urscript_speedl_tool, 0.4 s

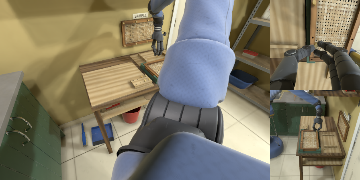R 181 452 963, 5 100 -6, 44 -7 -89, 0, tips 0 -11 176, 15 16 178, -15 6 176. Base. Head -63 42. Camera 582, 0 67 74, 100 0 0

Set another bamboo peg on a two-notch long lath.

speedl(in_tool([0.024, -0.019, 0.037, 0.00, 0.00, 0.00]), a=5)
rq_move(255)
set_thumb([0.000, 0.000, 0.000])
set_index([0.000, 0.000, 0.000])
set_middle([0.000, 0.000, 0.000])
set_base([0.000, 0.000, 0.000])
set_head([0.00, 0.00])
